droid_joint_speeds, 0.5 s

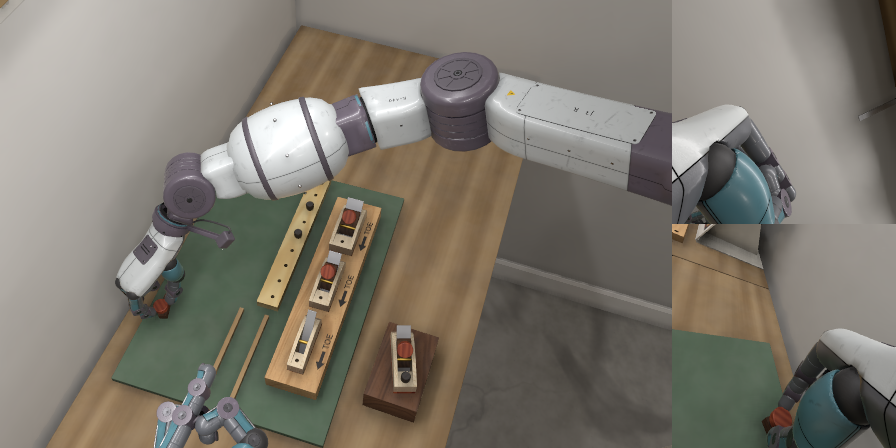R joints 90 20 -93 56 103 -43 -34, 879 4 49, 0 0 -100, 49 87 0, 9, tips 23 38 153, 24 79 155, 9 56 79. L joints 15 43 6 132 63 -24 88, 602 223 431, 34 -92 18, -94 -34 0, 0, tips 29 -54 100, 26 -60 154, 8 -54 93. Torso joints 534. Base. Camera 369 444 1130, 22 -54 -81, -92 -38 1

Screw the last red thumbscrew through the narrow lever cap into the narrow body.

[0.25, 0.04, -0.52, 0.45, -1.29, 0.19, 2.37, 1.00, 0.000, 0.000, 0.000, 0.000, 0.000, 0.000, 0.000, 0.000, 0.000, 0.00, 0.00, 0.00, 0.00, 0.00, 0.00, 0.00, 1.00, 0.000, 0.000, 0.000, 0.000, 0.000, 0.000, 0.000, 0.000, 0.000, 0.000, 0.000, 0.000, 0.000]
